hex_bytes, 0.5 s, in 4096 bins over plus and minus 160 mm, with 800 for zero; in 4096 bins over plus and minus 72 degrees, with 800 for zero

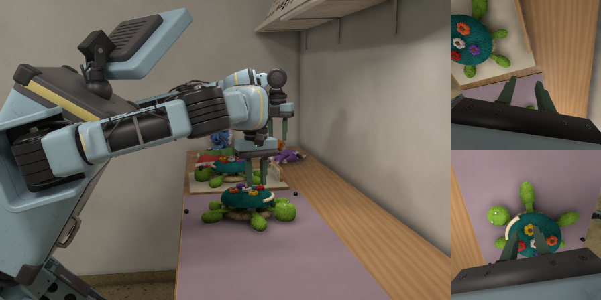R 78 316 1128, 0 100 -1, -96 0 -27, 29. L 180 249 1469, 0 100 -1, 92 0 -39, 39. Base. Camera 440, -1 19 98, 100 3 0

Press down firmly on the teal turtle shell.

874668B088047F78BBBEE800800800800800800A57800800800
